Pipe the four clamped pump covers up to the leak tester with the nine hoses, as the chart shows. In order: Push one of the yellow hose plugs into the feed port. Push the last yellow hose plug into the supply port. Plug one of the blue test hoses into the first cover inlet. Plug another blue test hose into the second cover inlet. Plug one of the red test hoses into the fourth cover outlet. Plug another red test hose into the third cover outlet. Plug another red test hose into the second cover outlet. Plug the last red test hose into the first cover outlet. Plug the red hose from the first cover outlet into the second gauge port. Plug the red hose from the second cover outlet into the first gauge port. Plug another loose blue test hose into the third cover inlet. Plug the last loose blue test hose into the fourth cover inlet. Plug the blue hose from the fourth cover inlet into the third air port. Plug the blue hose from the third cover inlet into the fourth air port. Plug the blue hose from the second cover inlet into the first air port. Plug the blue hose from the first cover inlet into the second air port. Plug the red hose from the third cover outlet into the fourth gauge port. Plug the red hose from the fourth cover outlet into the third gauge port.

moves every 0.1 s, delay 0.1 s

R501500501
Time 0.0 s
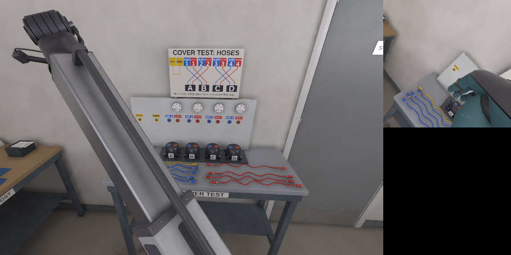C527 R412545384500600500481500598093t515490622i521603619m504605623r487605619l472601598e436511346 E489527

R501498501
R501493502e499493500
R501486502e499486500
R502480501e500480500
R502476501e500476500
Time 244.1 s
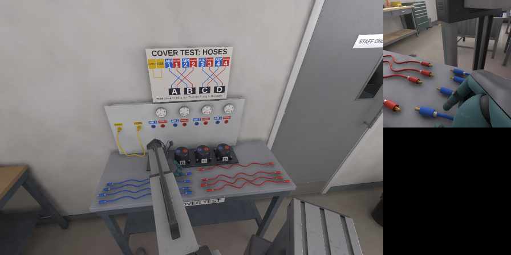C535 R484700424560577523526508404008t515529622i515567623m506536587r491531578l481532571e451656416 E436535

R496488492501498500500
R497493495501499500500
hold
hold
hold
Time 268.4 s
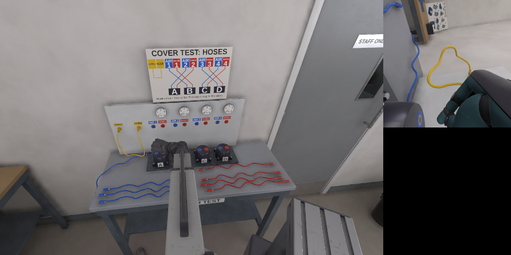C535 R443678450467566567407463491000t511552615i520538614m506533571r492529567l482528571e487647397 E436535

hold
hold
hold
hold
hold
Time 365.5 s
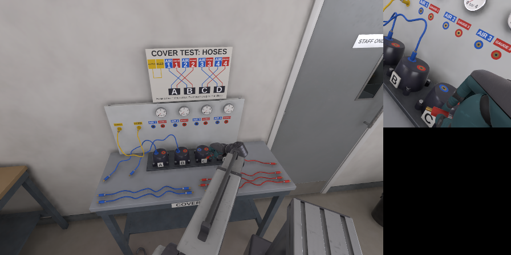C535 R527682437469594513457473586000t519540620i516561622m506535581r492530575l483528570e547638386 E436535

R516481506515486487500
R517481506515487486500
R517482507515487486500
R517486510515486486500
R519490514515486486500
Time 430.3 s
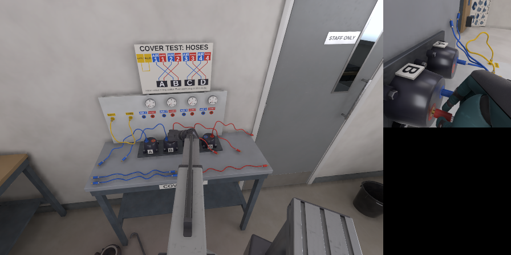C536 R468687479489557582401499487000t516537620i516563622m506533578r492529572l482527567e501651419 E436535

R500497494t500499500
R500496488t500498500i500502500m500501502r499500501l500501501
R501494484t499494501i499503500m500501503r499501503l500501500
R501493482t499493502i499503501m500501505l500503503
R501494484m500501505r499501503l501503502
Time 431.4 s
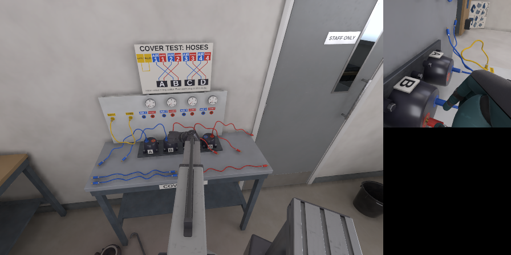C536 R469684470489556582401499487008t515528622i515567623m506536586r491531578l482531569e502648410 E436535

Ri505501500m499512515r498510516l499505511
Rm499513516r498511515l496508513
Rm499515515r499513514l496509513
Rm499517512r499515513l497510511
Rm499518511r499517512l499508509
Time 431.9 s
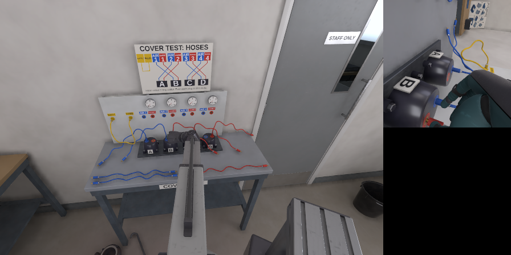C536 R469684470489557582401499487017t522527622i521568623m505549607r489543599l479538586e502648410 E436535

Rm500515509r499515510l499506507
Rm500509506r500511507l500504505
Rm500507505r500508506l500504505
Rm500506505r500507505l500505505
Rm500506504r499506505l499505504
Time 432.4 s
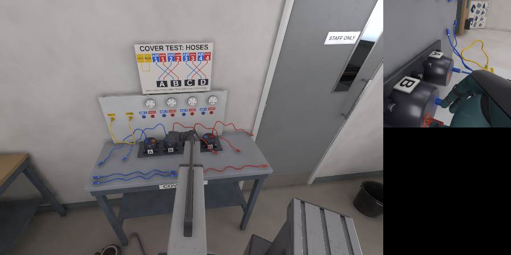C536 R469684470489557582401499487026t522527622i521568623m504568619r488563613l478547596e502648410 E436535

Rm500505503r499507504l499505504
Rr500507504l499505504
R498497504495499500500r500506503
R498495509490498500500r500504502l500504503
R498494512487498500500l499505503
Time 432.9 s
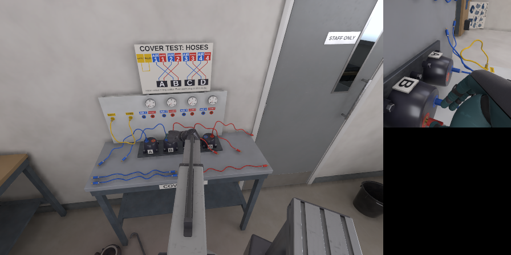C536 R469683471488560579401499486030t522526622i521568623m504574623r488573619l477554602e502647411 E436535

R499493513485498500500l499505503
R498492513485499499500l499506502
R498492512485499498500l499506502
R497495510486500497500l499506502
R498496510488501497500l499505501
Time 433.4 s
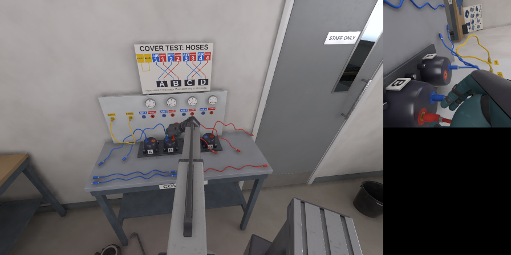C536 R468681476487579560401497484030t522526622i521568623m504574623r488574619l476563606e502638427 E436535

R498498508490501498500l499505501
R498500507491501498500l499506501
R497500507491501497500
R497500507492501497500l499506500
R497500506492501497500l498505500
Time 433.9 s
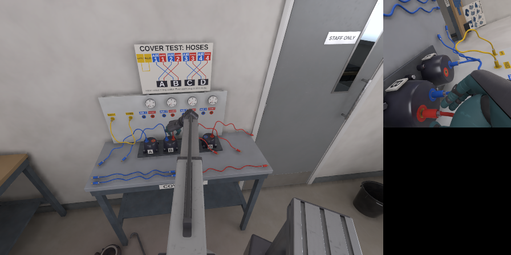C536 R468680480493589545401499486030t522526622i521568623m504574623r488574619l474571608e499633439 E436535

R497500505493501498500
R498499503496500499500
Rl500501500
hold
hold
hold
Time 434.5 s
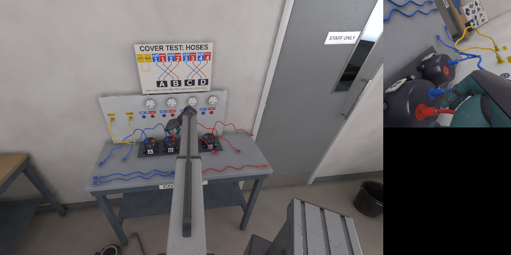C536 R468680482495592538401500487030t522526622i521568623m504574623r488574619l472576608e498632445 E436535

Rt499506500i500491499
Rt500518498i500486497
Ri500485497
Ri500489497
hold
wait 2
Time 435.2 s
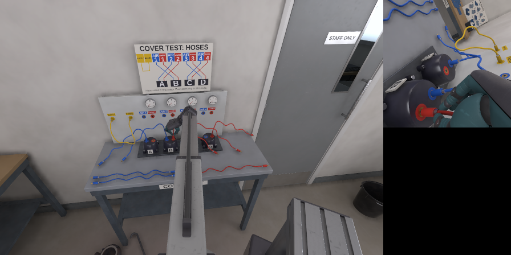C536 R468681482495592538401500487011t522540621i522558622m504574623r488574619l472576608e498632445 E436535

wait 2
R498503500
R498506499
R497507499
R497508500
R497510500
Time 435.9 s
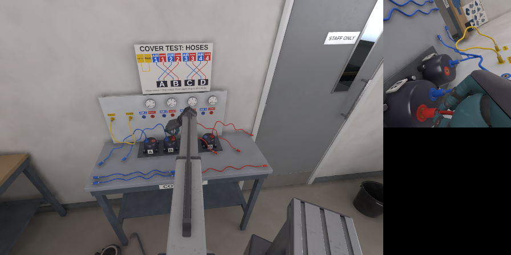C536 R467681482495592538401500487011t521539621i521557621m504574623r488574619l472576608e497633445 E436535

R498512501
R499512501t501510497i499492497
R499512501t503512497i499488496
R499510501t504512497i499486495
Rt506511497
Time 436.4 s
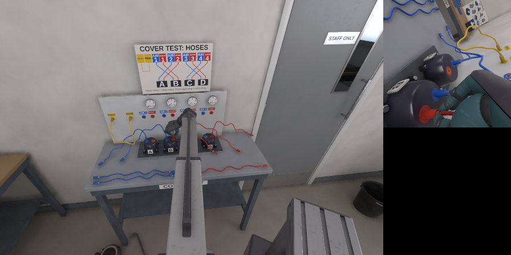C536 R467683482494592538401500487011t520539622i521555621m504575623r488574619l472576608e497634445 E436535

R500511502t508512496i499482492
R500511502t510512496i499479490
hold
hold
Rt507513496i501495498
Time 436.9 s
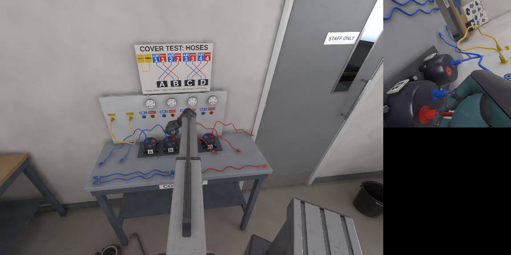C536 R467683482495592538401500487011t520538622i520554621m504574623r488574619l472576608e497634446 E436535

Rt509512496i502492497
Rt510512496i501491496
Rt511511496i499486494
Rt511511496i497482492
Ri497481491
hold
Rt502495500i501508502
Rt503478499i501510501
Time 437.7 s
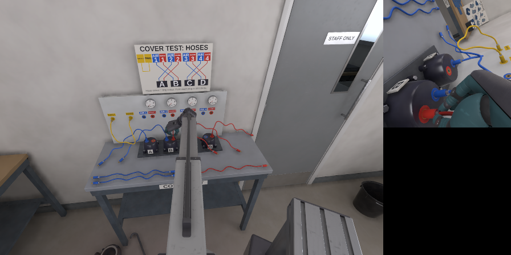C536 R467683482495592538401500487011t521539623i521554620m504574623r488574619l472576608e497634446 E436535

Rt506479497
Rt506484497i500510501m500499500
Rt499492500i500510501
Rt496503502i500505501
Rt495507502i499501501
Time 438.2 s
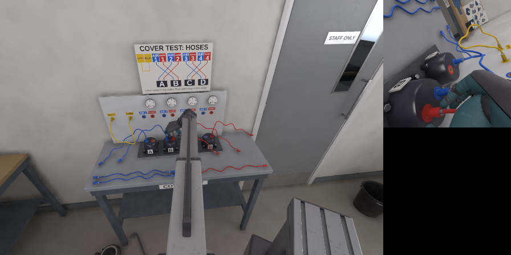C536 R467685482494592538401499487039t527518620i522567622m503576623r488574619l472576608e497636445 E436535

Rt497509501i499498500
Ri499498500
hold
hold
hold
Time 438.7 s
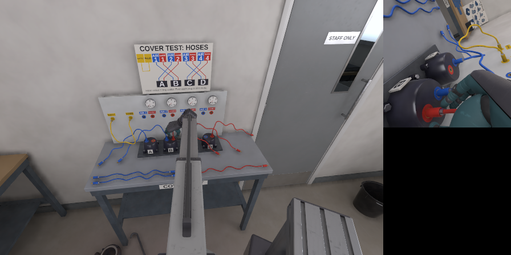C536 R467685482494592538401499487031t522526622i521568623m503576623r488574619l472576608e497636445 E436535

R500496493
R501488484502500499500
R502483474508500500500t500501500
R502481467514500501500
R502483464515500501500
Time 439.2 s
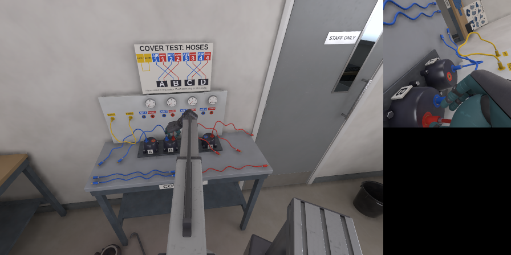C536 R468681476494591542401499487030t522526622i521568623m504574623r488574619l472576608e498633437 E436535

R502485468514500501500
R501491481
R500497494503500500500
hold
hold
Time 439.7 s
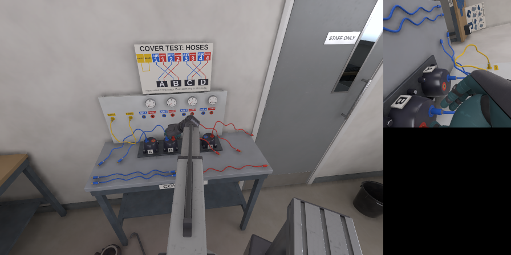C536 R469674464492581559401500487029t522527622i521568623m504574623r488574619l472576608e500631417 E436535

R501496492497504502500t493502499i495505500m501478488r501478490l503487499
R504492484494508505500i494502500m502462464r504457458l507465486
R511493477491513508500l509459463
R519498474488517510500
R527503471485521511500i499497500
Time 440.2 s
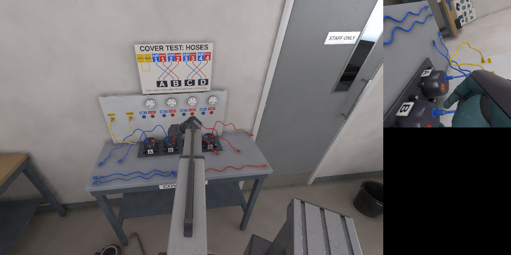C536 R472672458493585553400493498012t516529622i516570623m505540595r490535589l479543596e503629411 E436535

R532507470484523512500t500503499i500496499
R533509470484523513500t502520493i503479495m500499496r500499497l502499496
R533509470484523513500t500499501i500499500m500501500r499500500l501500500
R533508471484523513500t501510497i502489498m500500499r500500499l501500499
R533508471484524514500t499489503i498513502m500500502r500501501l501501501
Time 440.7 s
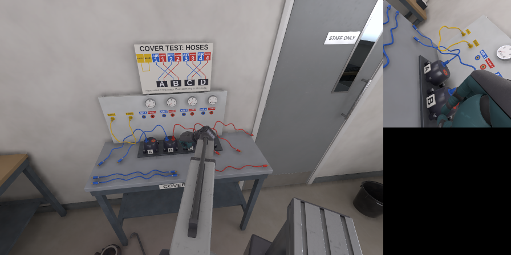C536 R491676441488595528414476546000t516537620i516559621m506536585r491531577l481532570e517633394 E436535

R533509471484524514500t499493502i499506501m500500501
R533509471484523514500r500500501l501500501
R532510472485523514500
R530512473485523514500
R524517479485521514500
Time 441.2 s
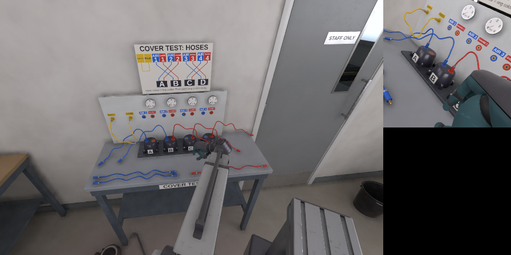C536 R508682425470595509450476583007t515529622i515567623m506536587r492531578l482532571e531638377 E436535

R517523487485519514500
R509528494485516514500
R504530498486513512500
R500526500489510509500
R499518501492507506500
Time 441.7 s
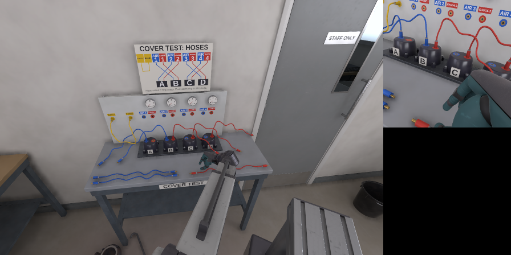C536 R514695420448586497482493598008t515529622i515567623m506536587r492531578l482532571e539649372 E436535

R499509500495503503500
hold
R499500500500500500500
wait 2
R494505500
R488512500500501499500
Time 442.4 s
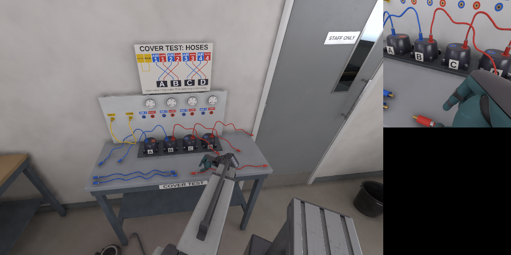C536 R514698420444583494486498599008t515529622i515567623m506536587r492531578l482532571e540653373 E436535

R483517500
R483518500500501498500
R487516500
R490513500
R493511500
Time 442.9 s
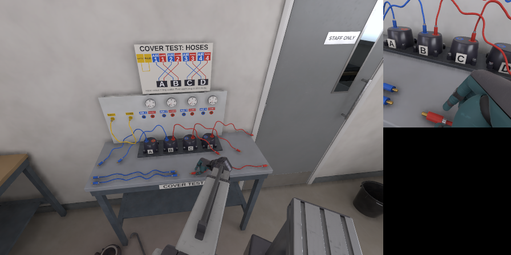C536 R507706420446584495488498599008t515529622i515567623m506536587r492531578l482532571e533659372 E436535

R495510500
R497506500
Rt499499500
hold
R498502500t497497501
R498502500501500500500t497499501i500498500
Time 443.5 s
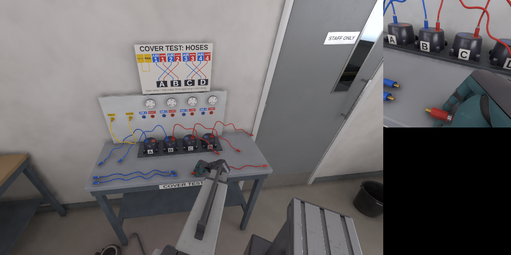C536 R506710420446584495488498599006t517530621i515567623m506536587r492531578l482532571e532662373 E436535

R498501500501500501500t498502501i501495499
R498500500500500502500i501495499
Rt498503501
R499501501t498504500i499502500
R499502501t498504500i499504501
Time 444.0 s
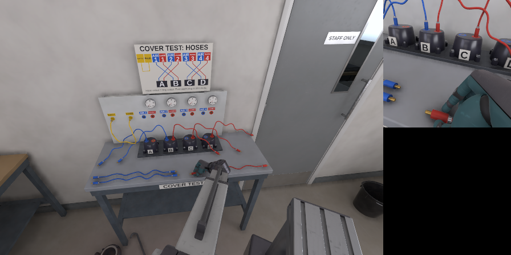C536 R505709420444583495488498599002t517533622i516561622m506536587r492531578l482532571e532662373 E436535

R499503500t498505500
hold
Rt497504500i500498500
Rt497505500i501496500
Ri501495499
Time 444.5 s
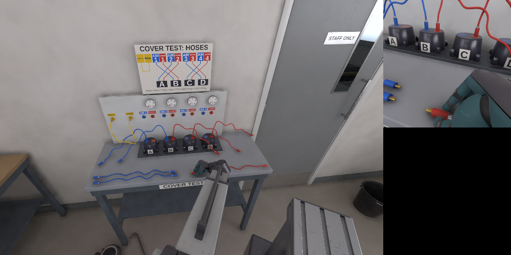C536 R505710420444583495488498599000t518537622i515565623m506536587r492531578l482532571e532662373 E436535

Rt497500499i500499500
Rt498512494i502487497m500499498r500500498l501500498
Rt500523488i504475492m500498496r500499496l502499496
R499502501t501531482i506466486m500498496
Rm500499496r500499496l503497499
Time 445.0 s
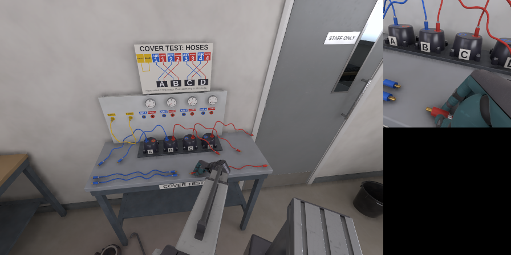C536 R505710420444583495488498599000t519540621i516562622m506536585r492531577l482532569e532663373 E436535

hold
hold
Rl502500503
Rl502500504
Rt501529484
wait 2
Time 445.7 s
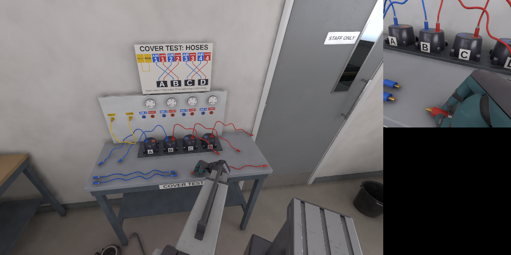C536 R505710420444583495488498599000t519541621i516562622m506535581r492531575l483528570e532663373 E436535

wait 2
R499496501
R499490501
R499486500
R499485499
R499490500
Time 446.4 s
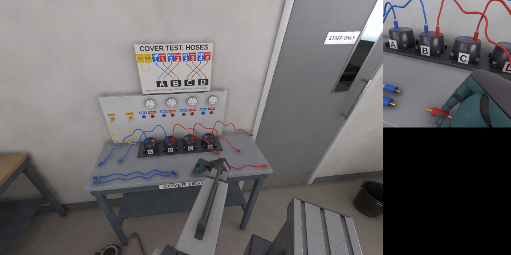C536 R505706420444583495488498599000t518541621i516562622m506535581r492531575l483528570e532660372 E436535

hold
R499499500
hold
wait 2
R495490501502498499500
R489480502503496497500
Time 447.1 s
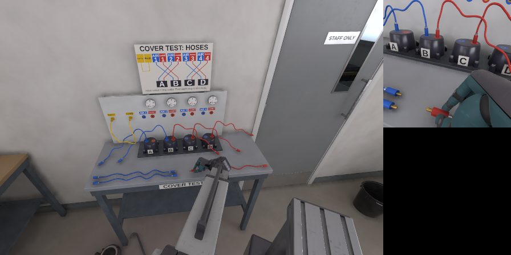C536 R505704420444583495487497599000t518541621i516562622m506535581r492531575l483528570e532658372 E436535

R477478503507491494500
R466481504510486492500
R459484505513483490500
R458485506514483490500
R457486505514483490500
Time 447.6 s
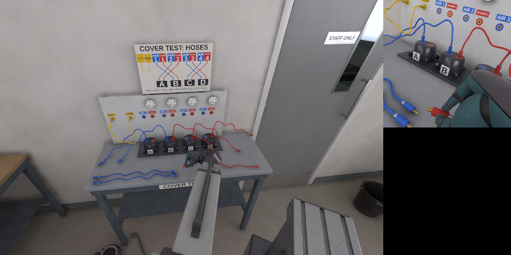C536 R491694422457590499465484592000t518541621i516562622m506535581r492531575l483528570e522650374 E436535

R457487505514483491500
R457487505515483491500
R457487505515483491500
R456486506515483491500
R457486508515483492500
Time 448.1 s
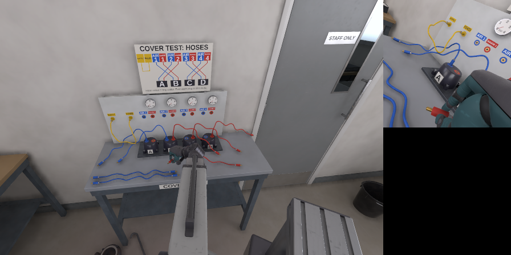C536 R471688424471595511438472573000t518541621i516562622m506535581r492531575l483528570e505644376 E436535

R458486511516483492500
R458486514517484492500
R458486516517485492500
R457486517517485492500
R458486517517485492500
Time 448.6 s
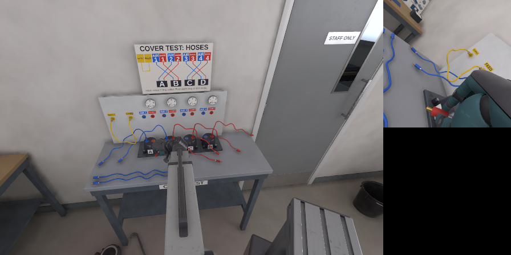C536 R449680431479593532415467542000t518541621i516562622m506535581r492531575l483528570e488639382 E436535

R458486518518485492500
R463487522518486492500
R470488528519488491500
R486491538519490490500
R500494546518493490500
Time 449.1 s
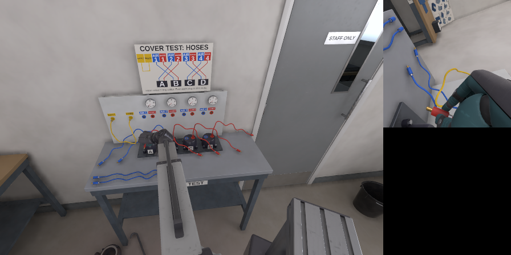C536 R430673443482581555404473508000t518541621i516562622m506535581r492531575l483528570e472635392 E436535

R509497550517495491500
R509499548517495490500
R506507539514495490500
R503515530511496491500
R501519519508497493500
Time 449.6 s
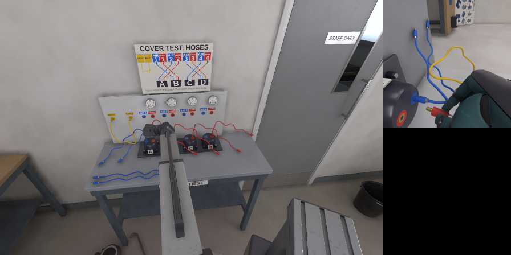C536 R432672468487564576401491491000t518540621i516561622m506535581r492531575l483528570e471637410 E436535

R500519511505497494500
R499512504
hold
hold
hold
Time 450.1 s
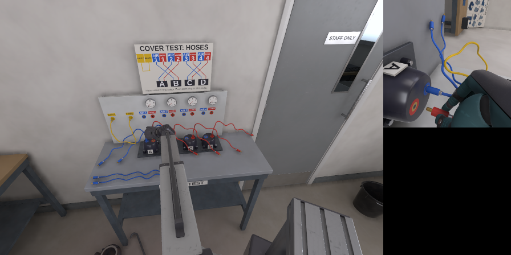C536 R433679474489559580401500487000t518541621i516561622m506535581r492531575l483528570e471643415 E436535

hold
hold
hold
hold
R499506501502500498500
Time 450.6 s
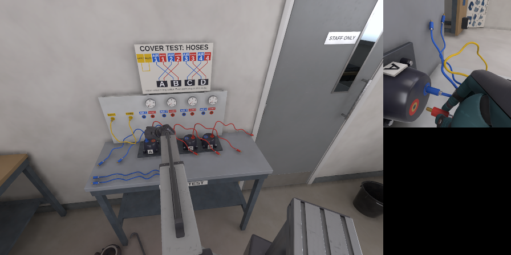C536 R433679474489559580401500487000t518541621i516561622m506535581r492531575l483528570e471643415 E436535

R499512501503500497500
R500514500
R500512500502500498500
R500509500
R499506500
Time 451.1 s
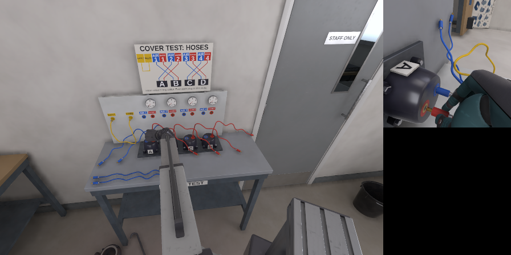C536 R433684474491556582401504487000t518541621i516561622m506535581r492531575l483528570e470647414 E436535

R499503500
hold
hold
hold
hold
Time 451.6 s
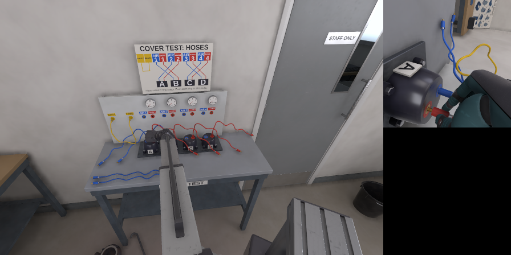C536 R433685474491556583401504487000t518541621i516562622m506535581r492531575l483528570e470649414 E436535

hold
hold
hold
hold
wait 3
R499503501
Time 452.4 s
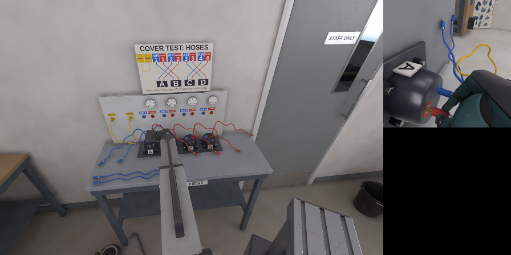C536 R433685474491556583401504487000t518541621i516562622m506535581r492531575l483528570e470649414 E436535

R499505501
hold
hold
hold
hold
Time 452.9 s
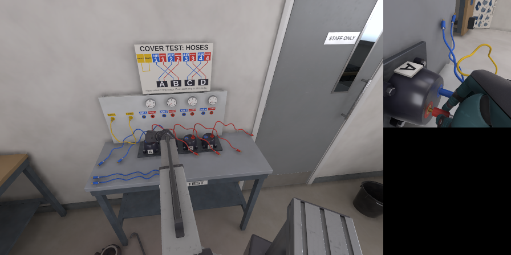C536 R433685474491556583401504487000t517541621i516562622m506535581r492531575l483528570e470649415 E436535

hold
hold
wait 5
R500504501
R500505501
R500506501
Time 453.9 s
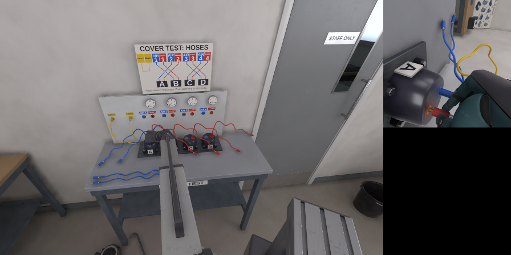C536 R433686474491556583401504487000t517541621i516562622m506535581r492531575l483528570e470649415 E436535

R499507501
hold
hold
hold
hold
hold
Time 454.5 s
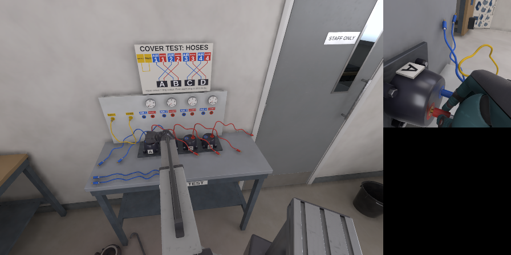C536 R433687474491556583401504487000t516541621i516562622m506535581r492531575l483528570e470650415 E436535

Rt502515493i503483495r500500499l500500501
R500503502t501500500i499500500r500500501l500500501
R500502502t500499500i500501500r499500500l501500500
Rr500500499l501500500
R499500501t500499500i500499500r500500499l500500499
R499499500i500501500
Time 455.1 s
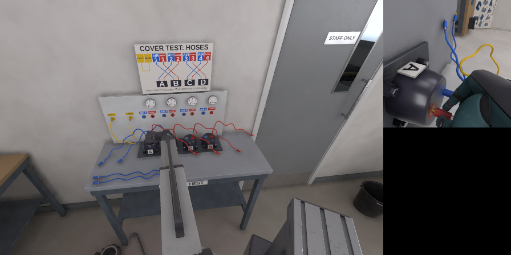C536 R433687474491556582401504487000t516539621i515564623m506535581r492531575l483527570e470650415 E436535

R499498497t500495500i499504501l500501500
R500497494t500489500i500507500m500501503r500500501l500502502
R500496488i500505500r499500502l500503501
R501495484i500501500m500501503l500502500
R501494483t500498501i500498500m500501503l500502498
